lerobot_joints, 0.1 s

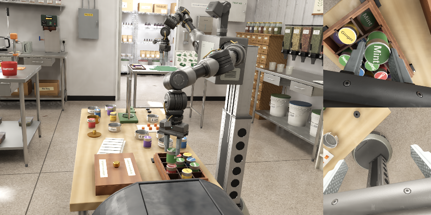R joints 164 55 -147 144 -68 29 -166, 319 -380 383, 0 0 -100, -48 -88 0, 110. L joints 90 60 -116 51 -70 16 -50, 490 670 142, 0 -1 -100, 72 -69 0, 40. Torso joints 820. Base. Camera 782 1747 625, -21 -94 -26, -98 20 6
{"right_j1.pos": 163.7, "right_j2.pos": 54.9, "right_j3.pos": -146.6, "right_j4.pos": 143.8, "right_j5.pos": -67.9, "right_j6.pos": 29.2, "right_j7.pos": -166.4, "right_grip.pos": 100, "left_j1.pos": 90.4, "left_j2.pos": 60.0, "left_j3.pos": -115.8, "left_j4.pos": 50.6, "left_j5.pos": -70.2, "left_j6.pos": 16.3, "left_j7.pos": -50.4, "left_grip.pos": 37, "t1.pos": 820.2, "forward.pos": 0.0, "left.pos": 0.0, "turn_left.pos": 0.0}

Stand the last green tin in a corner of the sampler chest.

{"right_j1.pos": 163.7, "right_j2.pos": 55.0, "right_j3.pos": -146.7, "right_j4.pos": 143.8, "right_j5.pos": -68.0, "right_j6.pos": 29.2, "right_j7.pos": -166.5, "right_grip.pos": 100, "left_j1.pos": 87.8, "left_j2.pos": 58.3, "left_j3.pos": -118.2, "left_j4.pos": 41.7, "left_j5.pos": -68.3, "left_j6.pos": 21.1, "left_j7.pos": -56.0, "left_grip.pos": 30, "t1.pos": 820.3, "forward.pos": 0.0, "left.pos": 0.0, "turn_left.pos": 0.0}
